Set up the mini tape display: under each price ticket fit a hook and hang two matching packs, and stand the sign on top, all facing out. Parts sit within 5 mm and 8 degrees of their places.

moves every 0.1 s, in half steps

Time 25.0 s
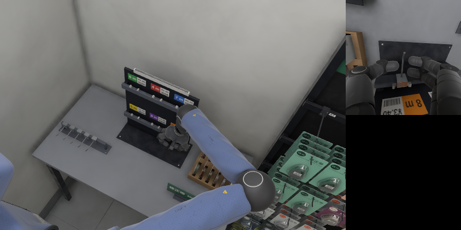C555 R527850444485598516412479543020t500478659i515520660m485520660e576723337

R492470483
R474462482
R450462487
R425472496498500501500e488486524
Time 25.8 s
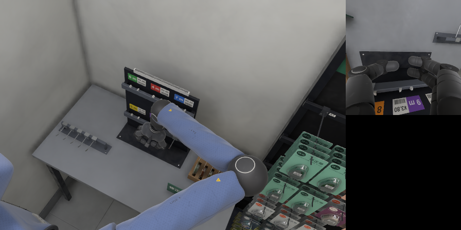C555 R498843443484598515412479543020t500478659i515520660m485520660e571718346

R399516508e471512564
R397518509e467514567
R397520509e463520570
R398520511e460520570
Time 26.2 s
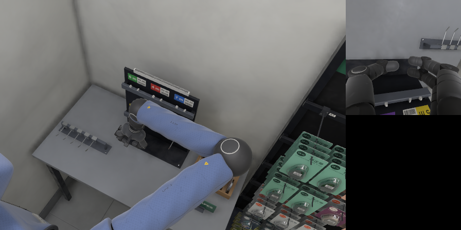C555 R475848445484598515412479543020t500478659i515520660m485520660e563720362

R400520510e457522569
R398520511e453520570
R401522511500500503500e450522567
R400524510e447526567
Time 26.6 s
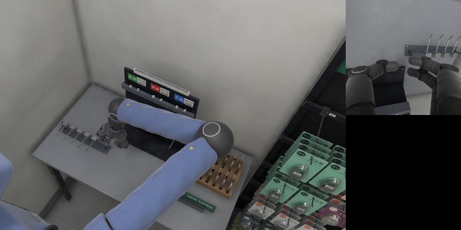C555 R453853448483598514413478543020t500478659i515520660m485520660e551724379

R398524511e441526569
R401524511e437526567
R403526510
R416524508
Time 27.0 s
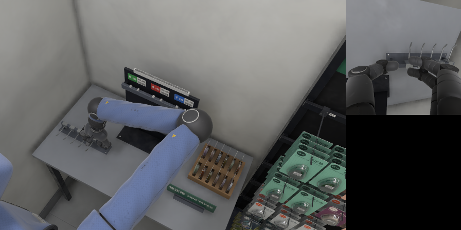C555 R432859450483597514413478543020t500478659i515520660m485520660e537729394

R432524506500500503500
R461526504
R486528501e488520511
R499520498e495512504
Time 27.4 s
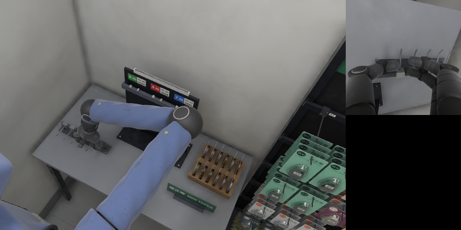C555 R425865451482597514413478544020t500478659i515520660m485520660e530734400

R500510500e504512499
R499504498e506514498
hold
hold
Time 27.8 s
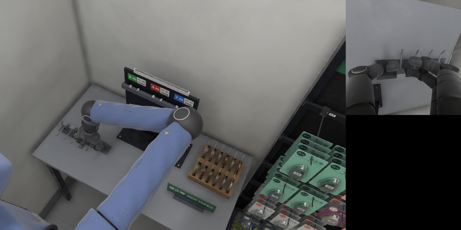C555 R425867451481597514413477544020t500478659i515520660m485520660e530736400

R497498500
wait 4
R499498498
hold
hold
hold
R499510498
R499520498499500498500
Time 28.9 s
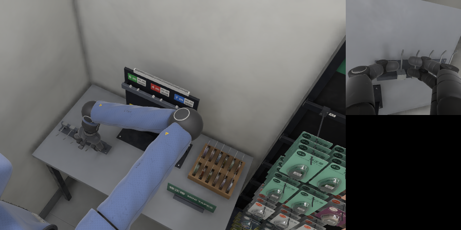C555 R425868451482597514413477544020t500478659i515520660m485520660e531737400

R497524500
R497522500
R497520500
R497516500
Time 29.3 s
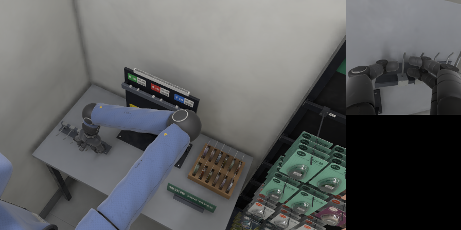C555 R425873451482597513413478544020t500478659i515520660m485520660e530741401

R499508498
R499502498
hold
Rt500505500i500496500m500496500
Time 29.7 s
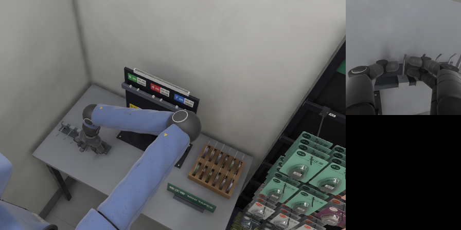C555 R425874451482597513413478544020t500478659i515520660m485520660e530742401

Rt500506500i500495500m500495500
Ri500495500m500495500
Rt500504500i500495500m500495500
Rt500503500i500495500m500495500
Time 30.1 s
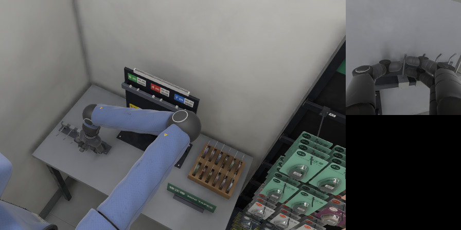C555 R425874451482597513413478544007t500485659i515514660m485514660e530742401

Rt500503500i500495500m500495500
Rt500504500i500495500m500495500
Rt500504500i500499500m500498500
Rt500504500m500501500
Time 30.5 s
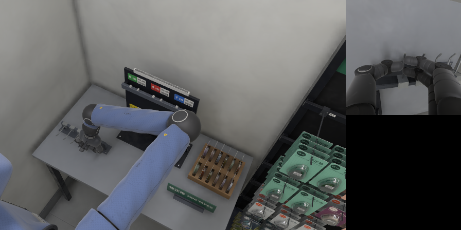C555 R425874451482597513413478544000t500489659i515511661m485511661e530742402

Rt500501498i500497498m500498498
Rt500504496i500493497m500494497
Rt500508494i500490495m500490495
hold
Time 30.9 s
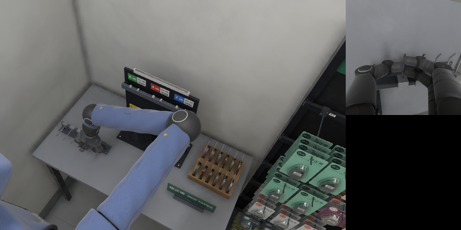C555 R425874451482597513413478544000t500490658i515509659m485509659e530742401

Rt500505497i500494497m500494497
R499498498t500503499i500497499m500497499
R499494498t500501500i500498500m500498500e503492498
R499484498
R499474498
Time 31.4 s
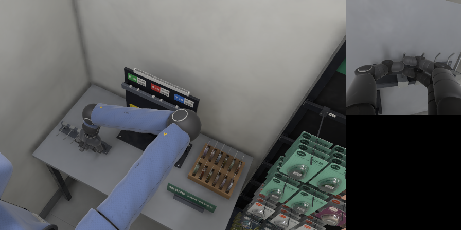C555 R425873451482597513413478544000t500489658i515508660m485508660e530740401

R497464500t500503498i500497499m500497499
R500458500t500504497i500496498m500496498
R516450501t500505497
R538446501499500498500m500496498e527458472
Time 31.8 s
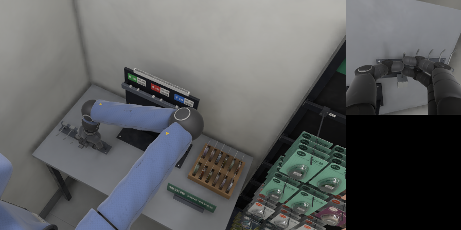C555 R426866451482597514413478544000t500489659i515508660m485508660e532734399

R563448501499500496500t500506497i500495498e537454463
R578452501499500496500t500506496i500495497m500495497e547460453
R587458503e554470445
R590462500498500497500t500507496i500494497m500494497e551472445
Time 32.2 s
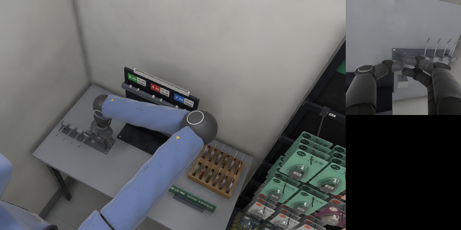C555 R444854451484598513412480544000t500490659i515508660m485508660e542725389

R592466499e547474445
R593466501499500496500t500508495i500493496m500493496
R590466500499500496500
R590470500499500496500t500509494m500492495
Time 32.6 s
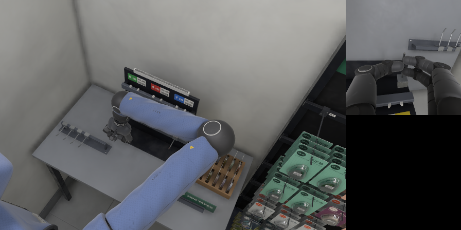C555 R462848451486598513412482544000t500490659i515508660m485508660e552719376

R590470500499500496500e535480447
R592470499t500510494i500492495e532478446
R592470499499500496500e532480446
R588472501499500496500e525486456
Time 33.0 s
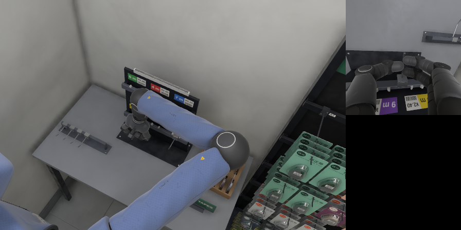C555 R486841452488599512412484544000t500490659i515508660m485508660e560714363

R577480503498502494500
R562488506500502493500
R536502511
R515512516
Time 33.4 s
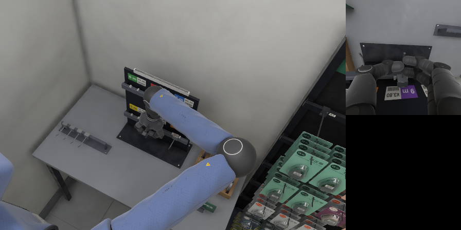C555 R500839453491599512411487544000t500490659i515508660m485508660e563713358

R505512514
R500506507
R500500503
hold
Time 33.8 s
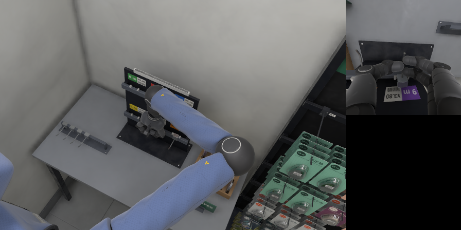C555 R502841455492599512411487545000t500490659i515508660m485508660e562715360

hold
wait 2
R497502500501500502500
R498504501504500505500
R500506503505500506500
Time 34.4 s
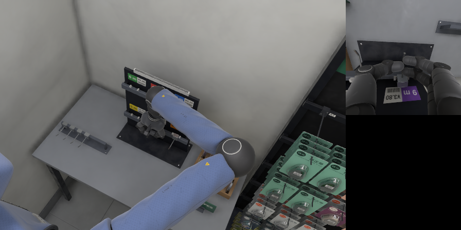C555 R501842455490599513412486544000t500490659i515508660m485508660e564716359

R500506503503498508500
R498506504503498508500
R499508506504500505500e506516495
R499510506e503510500
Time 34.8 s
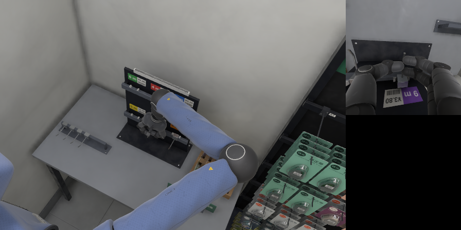C555 R502844457485598515412480543000t500490659i515508660m485508660e566719357

R499512506e501512504
R501514504e501514504
R501516504e502516503
R501516502e501514504
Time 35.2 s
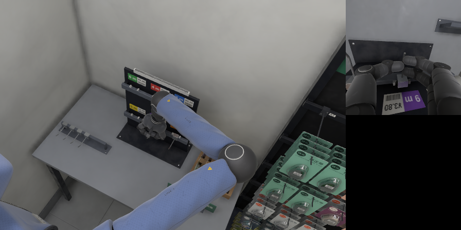C555 R502848457485598515412480543000t500490659i515508660m485508660e566721358

R500516500500500500500t500508495i500493496m500493496
Rt500503499i500497499m500497499
Rt500499501i500500501m500500501
Rt500498501i500502501m500502501
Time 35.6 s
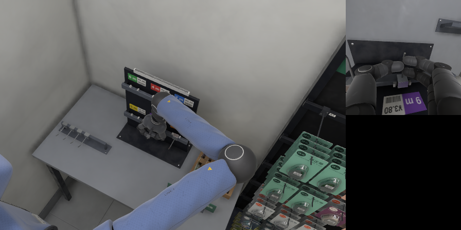C555 R502848457485598515412480543000t500489658i515509660m485509660e566721358

Rt500496501i500503501m500504501
Rt500495500i500505500m500505500
R499504498t500489500i500511500m500511500
hold
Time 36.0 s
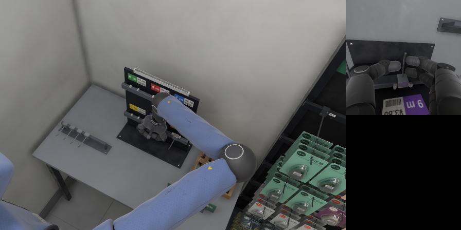C555 R502850457485598515412480543014t500481659i515517660m485517660e566722358

Rt500495500i500506500m500506500
Ri500501500m500501500
hold
R497498500
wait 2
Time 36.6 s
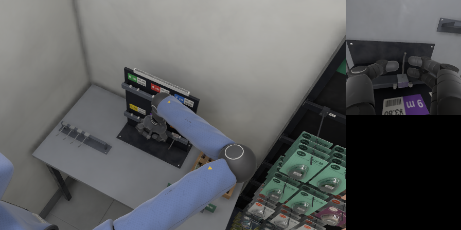C555 R502850457485598515412480543020t500478659i515520660m485520660e566722358

R496482491
R492468483
R470460480
R441464481498500501500
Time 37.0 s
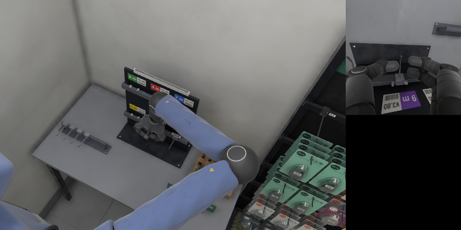C555 R498844454485598515412480543020t500478659i515520660m485520660e566719356

R413478490e478488531
R397494499498500501500e467498552
R390506502e461506561
R390512502e459510563
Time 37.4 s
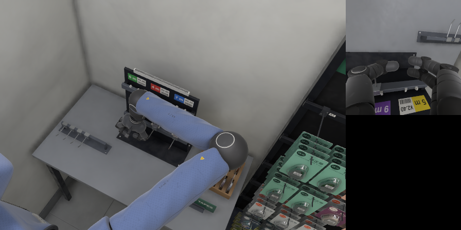C555 R475844454484598515412479544020t500478659i515520660m485520660e559718366

R390514502e455516566
R394516504e453516565
R391520504500498503500e447520567
R391522504
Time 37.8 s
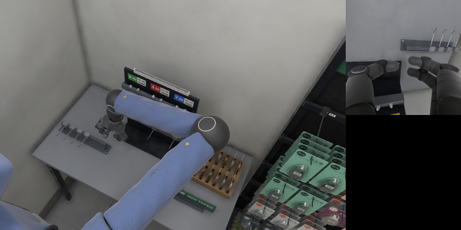C555 R451848455483598514412479543020t500478659i515520660m485520660e547720382

R394524504
R394528504e439532565
R394530504e435528563
R395536503e429534563
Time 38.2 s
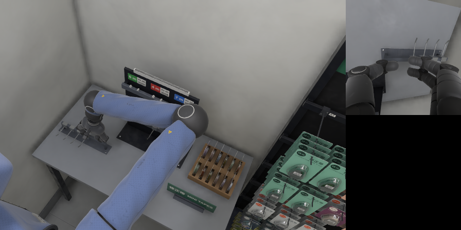C555 R428855456483598514412479543020t500478659i515520660m485520660e533726397

R410540503498500501500e441538551
R428540501e454538539
R458536501501500502500e472534523
R482532499
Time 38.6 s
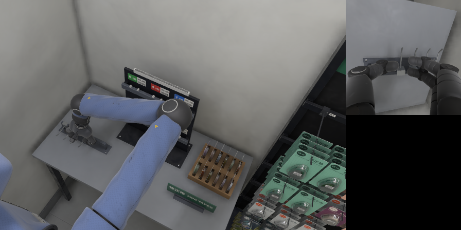C555 R415864456482598513413478543020t500478659i515520660m485520660e521733406

R496522498
R499510498
R497502500
R497500500
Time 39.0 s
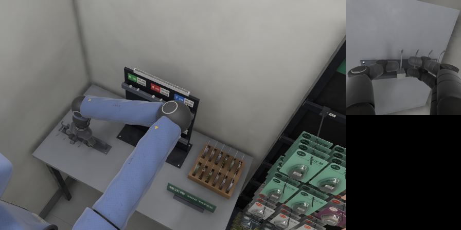C555 R415866456482597513413478543020t500478659i515520660m485520660e521736407

hold
hold
R497510500
R497520500
R497526500
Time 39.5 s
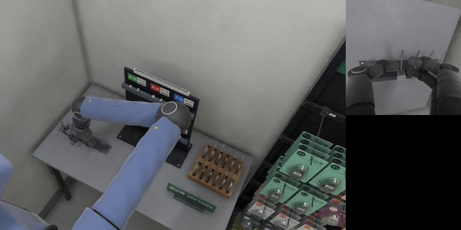C555 R415869456482597513413478543020t500478659i515520660m485520660e521738407

R497526500
R497522500
R497516500
R496510498
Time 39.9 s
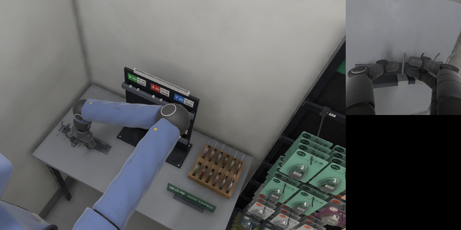C555 R415874456482597513413478543020t500478659i515520660m485520660e520742408

hold
hold
Rt500505500i500496500m500496500
Rt500506500i500495500m500495500
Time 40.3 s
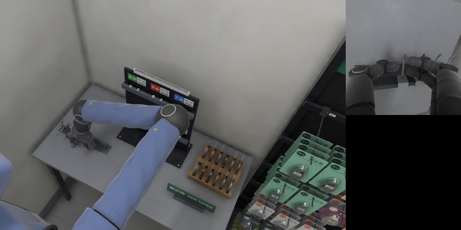C555 R415875456482597513413478543018t500479659i515519660m485519660e520742408

Ri500495500m500495500
Rt500504500i500495500m500495500
Rt500503500i500495500m500495500
Rt500503500i500495500m500495500
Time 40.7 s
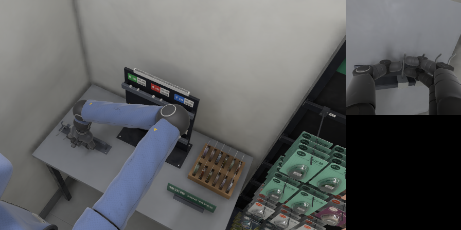C555 R415875456482597513413478543004t500486659i515512660m485512660e520742408

Rt500504500i500495500m500495500
Rt500504500i500495500m500495500
Rt500499500i500499500m500499500
Rt500503497i500497497m500497497
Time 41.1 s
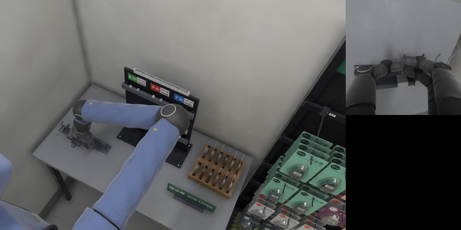C555 R415874456482597513413478543000t500487659i515510661m485510661e520742408

Rt500507495i500494496m500494496
Rt500510494i500492495m500492495
Rt500508495i500493496
Rt500505497i500494497m500494497
R497498500t500503499i500497499m500497499
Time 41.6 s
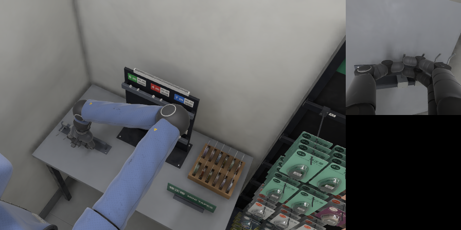C555 R415874456482597513413478543000t500489657i515508659m485508659e520742408

R497494500t500501500i500499500m500499500e500494500
R499484498e503488498
R497474500e505486496
R497466500t500502499i500498500m500498500e502478496
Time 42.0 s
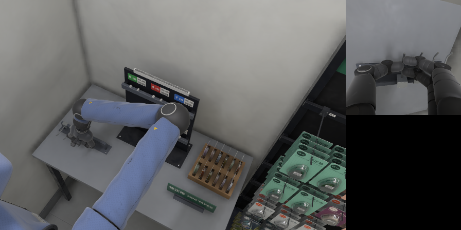C555 R415871456482597513413478543000t500489658i515508659m485508659e520740408

R502460499t500503498i500497499m500497499
R516450501t500504498
R534442505499500498500i500497498m500496498
R556442508t500505497i500496498
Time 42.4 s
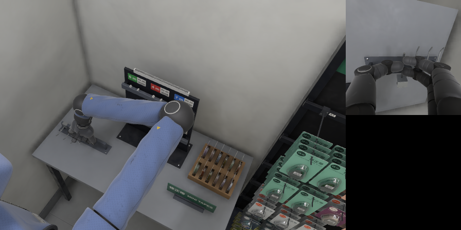C555 R419861457482598513413478543000t500489658i515508659m485508660e524732404

R572446509499500496500t500506497e544458462
R583452511i500495498m500495498e546458458
R584458512e547466455
R585460514500502497500t500507496i500494497m500494497e548474454
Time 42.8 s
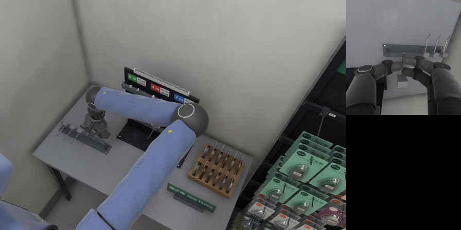C555 R437851459484598513412480543000t500489659i515508660m485507660e534723395

R584462512499502496500e542474456
R587462513499500496500t500509495i500493496m500493496e539472456
R584464512e538480457
R585464514499500496500e535480459
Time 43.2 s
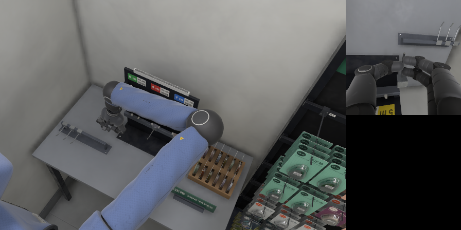C555 R456843462486598513412482544000t500489659i515508660m485507660e544717384

R584470512t500510494i500492496m500492496e529478461
R572478513499500496500e518486474
R556484515501500494500t500510493i500491495m500491495
R532500516
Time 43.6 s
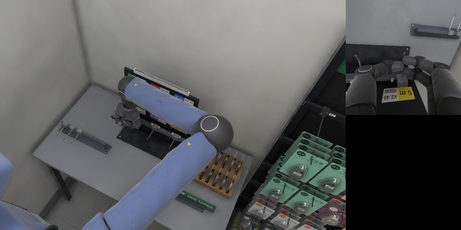C555 R473838465489599513411484544000t500489659i515508660m485507661e549713378

R515512516
R505512514500502497500
R500506507
hold
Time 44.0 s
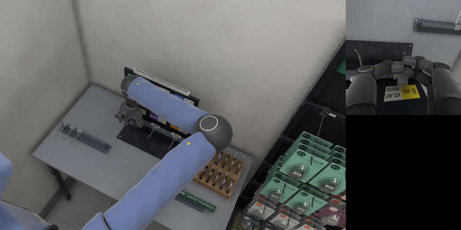C555 R476841468490599513412485544000t500489659i515508660m485507660e548715379

R497498500
R497498500
hold
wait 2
R498502501502500503500
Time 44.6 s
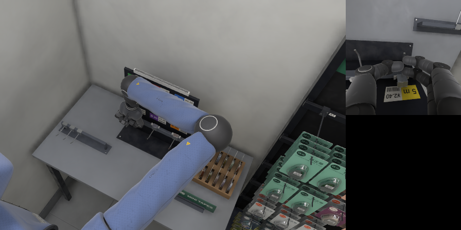C555 R476841468490599513412485544000t500489659i515508660m485507660e548715379

R500508503503498508500
R501512504503498508500
R501512504503500508500
R500512507
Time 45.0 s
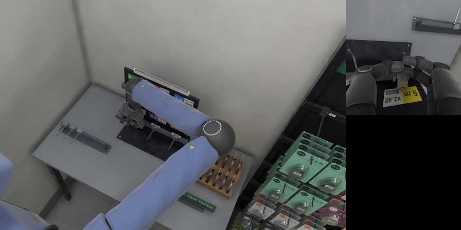C555 R476844470484598515412479543000t500489659i515508660m485507660e552719377

R500512507
R499514506
R501518504e499514506
R500520503e501514504
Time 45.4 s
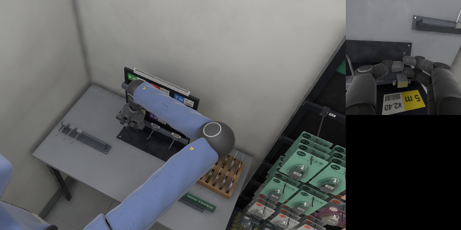C555 R476848470484598515412479543000t500489659i515508660m485507660e552722378

R498518501t500508495i500493496m500493496e501510502
R498512501t500503499i500498499m500498499
Rt500499501i500501501m500501501
Rt500498501i500502501m500502501
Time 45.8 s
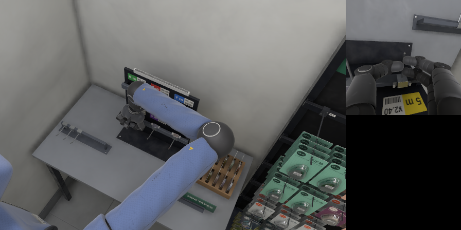C555 R476849470484597516413479543000t500489658i515508659m485508660e551722378

Rt500496501i500504501m500504501
Rt500495500i500504500m500504500
Rt500489500i500511500m500512500
Ri500510500m500511499
